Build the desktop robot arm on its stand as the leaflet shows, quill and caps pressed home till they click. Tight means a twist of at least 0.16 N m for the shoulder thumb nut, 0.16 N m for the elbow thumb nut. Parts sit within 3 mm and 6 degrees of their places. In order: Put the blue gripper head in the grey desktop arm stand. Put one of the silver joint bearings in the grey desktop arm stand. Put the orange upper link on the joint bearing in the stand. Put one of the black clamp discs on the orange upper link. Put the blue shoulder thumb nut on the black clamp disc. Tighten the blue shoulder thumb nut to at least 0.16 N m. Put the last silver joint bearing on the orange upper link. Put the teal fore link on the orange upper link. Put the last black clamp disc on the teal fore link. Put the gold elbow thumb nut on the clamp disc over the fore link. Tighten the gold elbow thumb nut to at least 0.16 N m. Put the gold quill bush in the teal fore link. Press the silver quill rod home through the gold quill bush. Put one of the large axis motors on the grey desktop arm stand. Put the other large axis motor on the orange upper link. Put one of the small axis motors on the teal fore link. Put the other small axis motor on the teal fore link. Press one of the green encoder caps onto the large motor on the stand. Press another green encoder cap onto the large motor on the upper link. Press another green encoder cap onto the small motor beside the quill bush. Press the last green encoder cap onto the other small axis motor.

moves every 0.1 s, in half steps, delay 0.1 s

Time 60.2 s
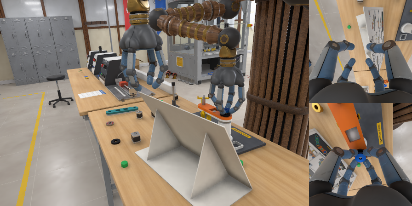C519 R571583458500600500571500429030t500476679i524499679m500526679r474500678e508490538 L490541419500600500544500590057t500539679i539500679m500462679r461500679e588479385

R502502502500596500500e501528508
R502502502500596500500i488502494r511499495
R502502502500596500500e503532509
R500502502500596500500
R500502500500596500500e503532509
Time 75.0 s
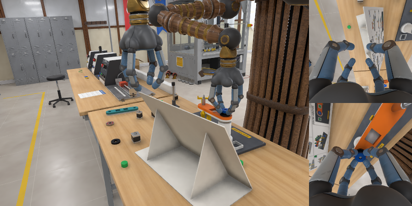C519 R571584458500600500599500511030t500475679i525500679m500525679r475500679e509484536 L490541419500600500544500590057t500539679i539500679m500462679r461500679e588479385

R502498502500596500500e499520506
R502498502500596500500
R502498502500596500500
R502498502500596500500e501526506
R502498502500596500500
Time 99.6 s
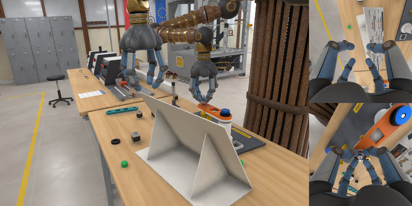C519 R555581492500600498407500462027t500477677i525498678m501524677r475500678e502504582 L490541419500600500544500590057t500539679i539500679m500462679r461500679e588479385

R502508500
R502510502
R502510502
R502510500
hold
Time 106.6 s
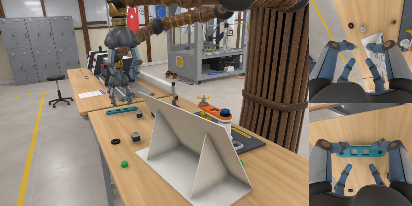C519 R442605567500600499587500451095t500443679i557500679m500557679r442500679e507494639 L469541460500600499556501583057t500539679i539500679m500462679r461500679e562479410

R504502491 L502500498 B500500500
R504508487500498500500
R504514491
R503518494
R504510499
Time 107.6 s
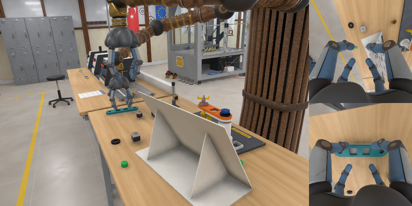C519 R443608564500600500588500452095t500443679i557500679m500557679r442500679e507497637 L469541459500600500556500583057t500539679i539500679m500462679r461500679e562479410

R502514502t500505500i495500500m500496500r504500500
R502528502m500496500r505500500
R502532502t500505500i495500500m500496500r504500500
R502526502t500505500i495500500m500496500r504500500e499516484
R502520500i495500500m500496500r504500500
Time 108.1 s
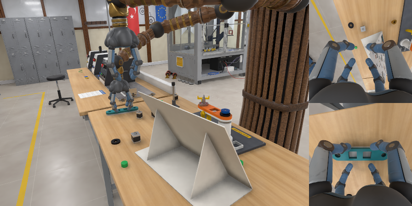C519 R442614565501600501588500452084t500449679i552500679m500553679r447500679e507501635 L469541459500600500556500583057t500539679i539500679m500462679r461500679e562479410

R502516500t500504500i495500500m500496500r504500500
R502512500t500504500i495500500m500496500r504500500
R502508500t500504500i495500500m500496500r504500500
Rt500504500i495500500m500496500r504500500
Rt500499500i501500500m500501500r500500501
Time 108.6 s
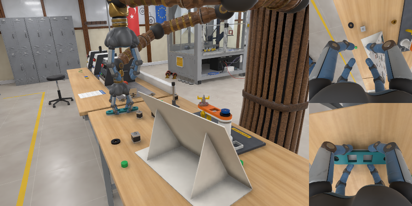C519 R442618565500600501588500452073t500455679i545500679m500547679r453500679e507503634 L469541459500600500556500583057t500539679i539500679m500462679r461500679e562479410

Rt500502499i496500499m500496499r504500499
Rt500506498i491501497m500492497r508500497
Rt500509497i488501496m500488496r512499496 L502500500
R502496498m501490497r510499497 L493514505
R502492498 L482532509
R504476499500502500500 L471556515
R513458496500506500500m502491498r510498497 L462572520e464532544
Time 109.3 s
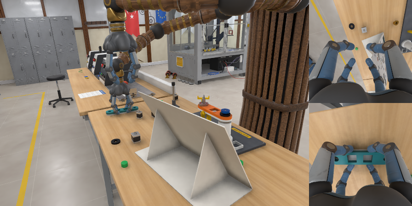C519 R442617565500600501588500452068t500457678i543499678m499545678r455501678e507503634 L466547460500600500556500583057t500539679i539500679m500462679r461500679e560481412

R535448486500516500500t500506498 L460580521
R559446476500528500500e499466516 L460584519
R577450469500536500500e501470516 L464586518
R586456464500540500500e500478510 L469590515
R588462463500542498500e499484504 L473592514
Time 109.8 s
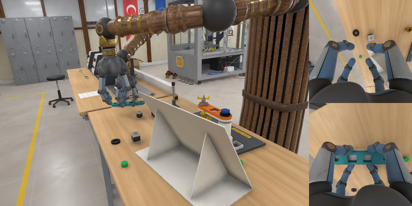C519 R456605559499600500574501433068t500457678i543499678m499545678r455501678e508494640 L455570466501600500556499583057t500539679i539500679m500462679r461500679e552491424

R588464463500542498500i491503497m503491497r509497497e498486500 L476594512
R588464463498542498500e497490495 L480596509
R588462463498542498500 L486594508
R586462462500542498500 L493586505
R588462461500542498500 L498578502
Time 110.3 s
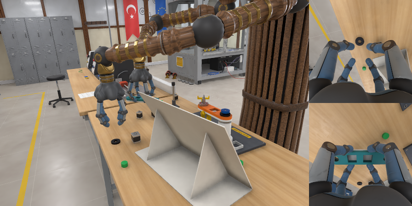C519 R479595548499600500541500409068t500457678i543499678m499545678r455501678e508489643 L448596469501600500556499583057t500539679i539500679m500462679r461500679e547504438

R590464461500542498500e493500481 L502558498
R588464461500542498500r509496497e492496478 L504536501
R586462460500542498500e491502472 L502516498
R588464463500542498500e491504472
R588464461498542498500e490504464
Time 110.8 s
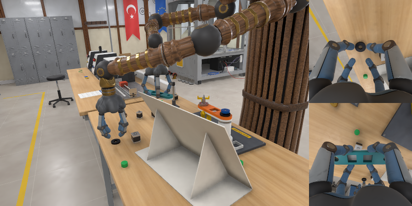C519 R503585538499600500501500400068t500457678i543499678m499545678r455501678e506488639 L448608469500600500556500583057t500539679i539500679m500462679r461500679e546511443

R588462463500542498500
R588464463500542498500
R588464463500542498500i491504497m504491497r509495497
R588464463500540498500e489508445
R586464462500540500500e490506439
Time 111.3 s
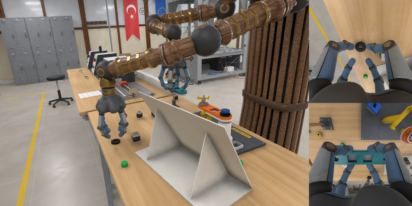C519 R526575527500600500461500408068t500456678i543499678m499545678r455500678e503489628 L448608469500600500556500583057t500539679i539500679m500462679r461500679e547512443

R586464462500542500500e491508435 L504498501
R588466463500542498500e492506432
R588470463500542498500e495510426
R586476464500542500500e499516423
R574494471500534500500e501520435
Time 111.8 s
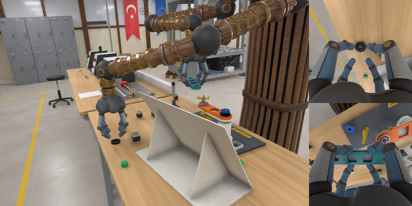C519 R549567516500600501428500431068t500456678i543499678m499545678r455500678e500490609 L448608469500600500556500583057t500539679i539500679m500462679r461500679e547512443

R556512480498526498500e506524454
R533524488498516498500
R513528496
R504518501
R504504503500500500500
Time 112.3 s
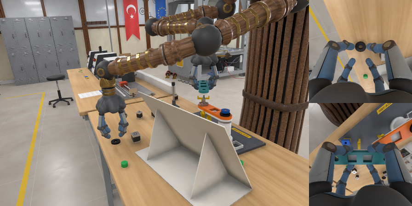C519 R560571511500600500417500444068t500456678i543499678m499545678r455500678e501496596 L448608469500600500556500583057t500539679i539500679m500462679r461500679e547512443

hold
hold
hold
hold
R500498502i491505497m505491497r509494497
hold
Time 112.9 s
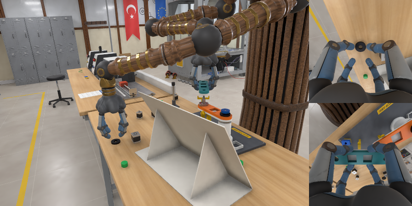C519 R560572511500600500417500444068t500456678i543499678m499545678r455500678e501497596 L448608469500600500556500583057t500539679i539500679m500462679r461500679e547512443

R502498502
hold
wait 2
R502500502498500500500
R504502503
R504506503
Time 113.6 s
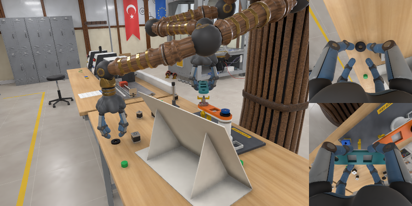C519 R559572512500600500417500444068t500456678i543499678m499545678r455500678e501497597 L448608469500600500556500583057t500539679i539500679m500462679r461500679e547512443

R502508502
R502508500
R502508500
R502510500m506491497
R502510502
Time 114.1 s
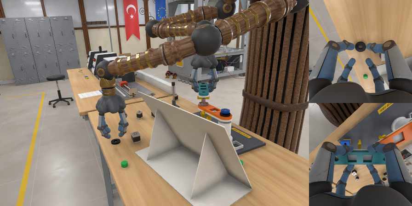C519 R560575512500600500417500444068t500456678i543499678m499545678r455500678e502499598 L448608469500600500556500583057t500539679i539500679m500462679r461500679e547512443

R502508502
R504508501
R504510501
R502510500
R502508500
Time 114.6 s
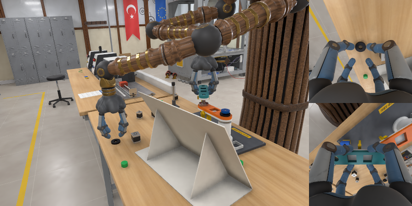C519 R560578512500600500417500444068t500456678i543499678m500544678r455500678e502501598 L448608469500600500556500583057t500539679i539500679m500462679r461500679e547512443

R502508502e499500506
R502510502e499500506
R502510500
R502508500
R502508500
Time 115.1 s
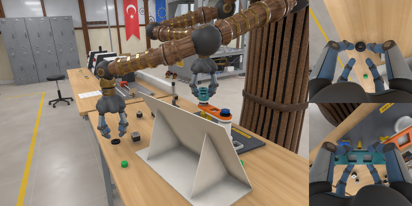C519 R560581512500600500417500444068t500456678i543499678m500544678r455500678e502502598 L448608469500600500556500583057t500539679i539500679m500462679r461500679e547512443

R502508500
R502510502
R502506502
R502502500
R502498500
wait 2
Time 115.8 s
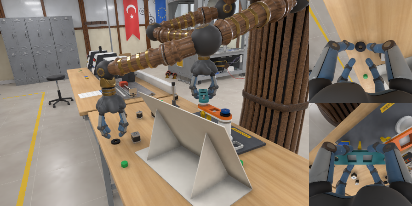C519 R560583512500600499417500444068t500456678i543499678m500544678r455500678e503503598 L448608469500600500556500583057t500539679i539500679m500462679r461500679e547512443

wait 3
R502500500t500504499i494504498m504494498r506496498 L502516502t500496500i496500500m500504500r504500500
Rt500501500i498501500m501499500r501499500 L501534504t500495500i495500500m500505500r505500500
Rt500499500i501500500m500501500r499500500 L503538505t500495500i495500500m500505500r505500500
Rt500499500i502500500m500501500r499500500 L502528502t500495500i495500500m500505500r505500500
Rt500498500i502501500m501502500r498499500 L502520500t500495500i495500500m500505500r505500500
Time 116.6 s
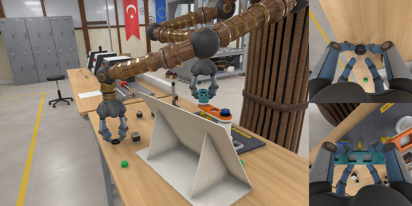C519 R560583512500600499417500444070t500455678i543499678m499545678r454501678e503504598 L448614469500600500556500583049t500534679i535500679m500466679r465500679e546515447

Rt500497500i503501500m501503500r497499500 L504512501t500495500i495500500m500505500r505500500
Rt500496500i504501500m501504500r496499500 Lt500495500i494500500m500506500r505500500
L502498500t500498500i494500500m500506500r505500500
Ri504500500r499500500 Lt500501500i499500500m500506500r505500500
Rt500499500 Lt500495498i493500497m500507497r507500497
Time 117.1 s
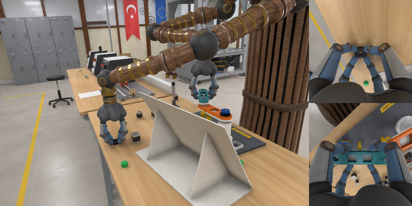C519 R560583512500600499417500444079t500451678i548499678m500549678r450500678e503504598 L448618469500600500556500583036t500528679i528500680m500472680r472500679e546516449

Rt500499500i502501500r499500500 Lt500493497i491500496m500508496r508500496
Rt500499500m500501500 Lt500493497r506500496
Rm500501501r499500501 Li493500497m500506497r505500497
Lt500497499i493499497m500506497r507500497
Rt500499500 Li492499496m501507496r508499496
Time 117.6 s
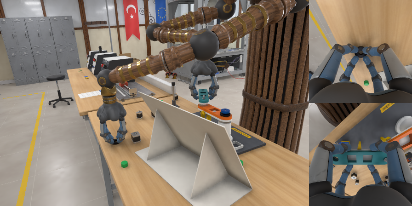C519 R560583512500600499417500444081t500449679i551500678m500551678r449500678e503504598 L448618469500600500556500583026t500523677i524501678m499477678r475501678e546516449

Lt500496498i491500496m501508496r509499496
Lt500495498i490500495m501509495r511499495
Lt500494497i488500494m501511494r512499494
R502494502t500502501i498500501m500497500r503500500 Lt500493497i487500494m501512494r513499494
R500476502t500508501i493500501m500491500r509500500 L504500501t500492496i486500493m501513493r514499493
R497454504500498500500t500512500i489500500m500488500r513500500 L506494501i485500492m501514492r515499492
R486430512500490500500t500513500i487500500m500487500r513500500 L508476503t500491496i484500492m501515492r516499492
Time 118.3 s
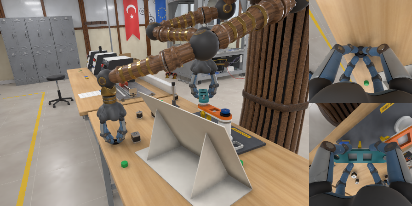C519 R559580512500600499417500444073t500454679i547500679m500546679r454500679e502503599 L448617469500600500556500583025t500522677i523500678m499477678r475501678e546516449

R471420523500480500500t500504499i495500499m500496499r504500499e486440544 L511454506t500490495i483500491m501516491r517499491
R453432536500470500500t500512496i483500494m500484494r516500494 L528436515t500489494i482500490m501517490r519499490e510472457
R439450548500464500500t500504500i496500500m500496500r504500500 L548428525i481500489m501518489r520499489e519472440
R429470555500458500500t500505499i492500498m500492498r508500498 L567430536t500488493i480500489m501520489r521499489e528480436
R425486558502454500500t500512495i483500492m500482492r518500492 L579442545t500487493i479500488m501521488r522499488e531488442
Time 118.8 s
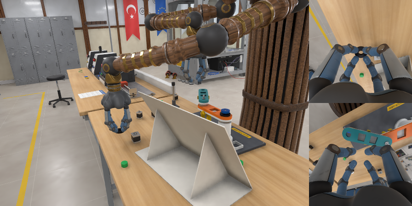C519 R547563521501600498434499425044t500468678i532500677m500531677r469500677e501489612 L455603473499600499556501583025t500522677i523500678m499478677r475501678e550511436

R424492562502454502500t500501500i500500501m501500500r501500500 L583450545t500486492i478500487r523499487e529490452
R428496564502454502500t500504498i495500498m500495498r505500498 L587456546i477500487m502523487r524499486e527494460
R433498569502452500500t500492504i512500506m500513506r487500506 L591460547t500485491i476501486m502523486r525498485e527496464
R438498574502452500500m500509504 L592460545t500484491i475501485r526498485e524494468
R446498578500452502500 L595460539t500483490i474501484m502525484r527498484e524496470
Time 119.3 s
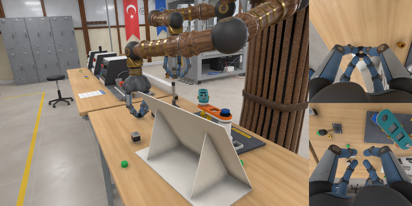C519 R527562540501600499474500403038t500470677i528500677m500528676r472500677e506482639 L479590485498600499556502583024t500522677i523499678m498478677r475502678e559508420

R451498583500452502500 L595460535i473501483m502526484r528498483e525500472
R458498586502452502500 L598462530t500482489i472501482m502527483r529498482e525496472
R464498589502452500500 L599462526t500481488i471501481m502528482r530498481e525494472
R468506590502452500500 L598460519m502529481r531498480e527498472
R472516588502454502500 L599460514t500480487i469501479m502530480r532498479e530496471
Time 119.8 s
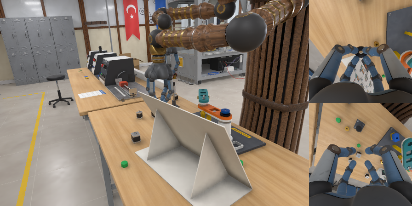C519 R515562564501600499520499402047t500467679i533500679m500534679r466500679e519477665 L505580493498600499556501583024t500522677i522499678m498478677r475502678e567506410

R477536581502460502500 L602462508e530490471
R480556568500466500500 L603462504t500478486i468501477m502532478r534498477e532492471
R485576552502474500500 L602462500i467501477m502533477r535498477e534494471
R489590541502480502500 L602464496e535494472
R493600525502486502500 L603470494e535494474
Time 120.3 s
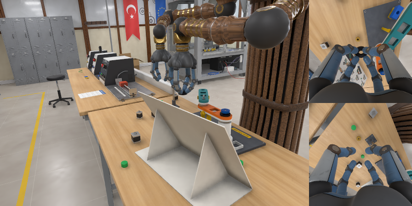C519 R509577583501600500551499414047t500467679i534500679m500534679r466500679e532480681 L533569494498600500556501583024t500522677i522499678m498478677r475502678e577504401

R497602516502492502500 L600476495e535496474
R501600506 L584492497
R502592502 L565510497
R502570498 L541524499
R502546498500500502500 L518528499
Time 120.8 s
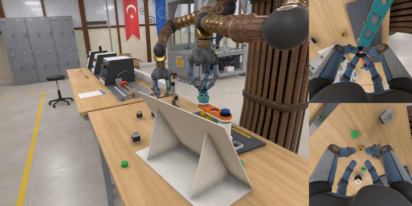C519 R508604587501600500556500417047t500467679i534500679m500534679r466500679e534496681 L555567492499600500556501583024t500522677i522499678m498478677r475502678e586505394

R502522498 L506518499
hold
R502498498
R502498500500500500500
L502500498
hold
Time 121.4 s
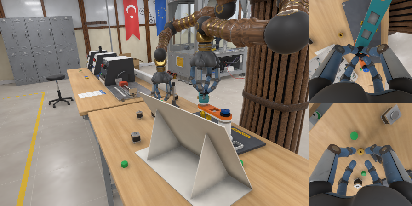C519 R508609586500600500556500417047t500467679i534500679m500534679r466500679e534500680 L556570492500600500556500583024t500522677i522499678m498478677r475502678e588507394

R502498498
hold
R503498496 L503500496
hold
hold
hold
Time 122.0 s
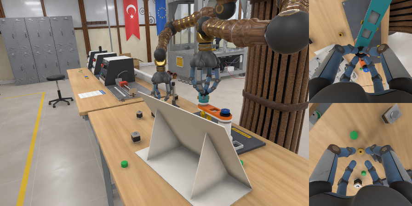C519 R508609586501600500556500417047t500467679i534500679m500534679r466500679e534500680 L556571492500600500556500583024t500522677i522499678m498478677r475502678e588507394

hold
L498500500500500502500
L496504501
L498508500
L502510500
L504510499
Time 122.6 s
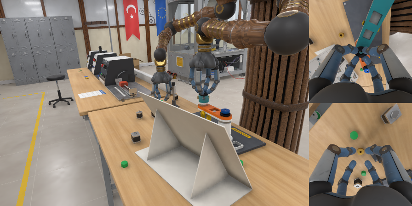C519 R508609586501600500556500417047t500467679i534500679m500534679r466500679e534500680 L555572492499600499556501583024t500522677i522499678m498478677r475502678e588508394

L504510499
L502510500
L502510500
L502510500
L502510498
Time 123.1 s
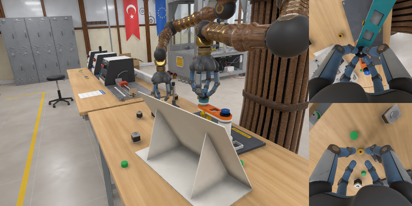C519 R508609586501600500556500417047t500467679i534500679m500534679r466500679e534500680 L555575492499600499556501583024t500522677i522499678m498478677r475502678e589510394

L502510498e497498504
L502508500
L502504500
hold
hold
R502518498t500503500i497500500m500497500r503500500 Lm502532478r534498477
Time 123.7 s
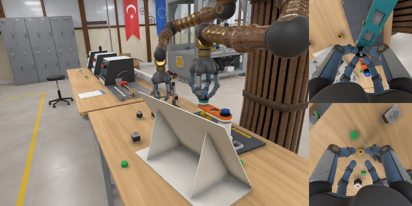C519 R508609586500600500556500417047t500467679i534500679m500534679r466500679e534500680 L555577492499600499556501583024t500522677i522499678m498478677r475502678e589510394

R502538498t500505500i495500500m500496500r505500500 Lt500487491i478501486m502521486r523498485
R502538498t500505500i495500500m500495500 Lt500502498i498501496m502501497r504498496
R502530498t500505500i495500500m500495500r505500500 Lt500512501i512501501m502488501r491498500
R502520498t500505500i495500500m500495500r505500500 Lt500514503i514501502m502485502r489498502
R502512500t500505500i495500500m500495500r505500500 Li514500503r488499503
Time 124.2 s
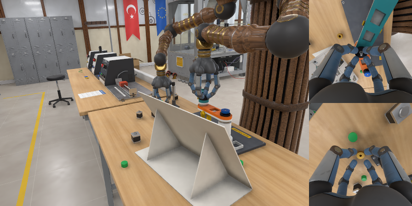C519 R508617586501600500556500417037t500472679i529500679m500529679r471500679e534506678 L555578492499600500556501583028t500525676i524500676m499477676r475501676e589510394

R502506500t500505500i495500500m500495500r505500500 Lt500504501i506500501m500494501r494500501
Rt500505500i494500500m500495500r505500500 Li501500500r499500500
Rt500505500i494500500m500495500r505500500 Lt500499500i499500500
Rt500500499i499500500m500498500r506500500
Rt500502499i497500498m500498499r502500499 L502496498t500503500i503500500m500497500r497500500
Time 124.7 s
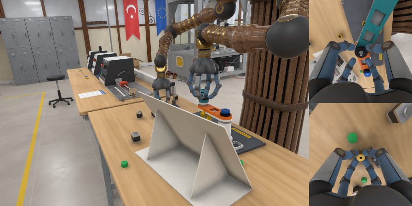C519 R508618586501600500556500417024t500479679i522500680m500523679r478500679e534507678 L555577492499600500556501583052t500536679i536500679m500464678r464500679e589510394

R502498500t500505497i492500495m500493496r506500496 L501480496t500509499i509500500m500491500r491500500
R502492500t500508497i489500495m500490495r508500495 L495462491t500509499r491500500
R502474498 L478452474498496500500t500506500
R500452490500496500500 L457448454498494500500
R491436468500488500500t500506497 L444452439500494500500e520458477
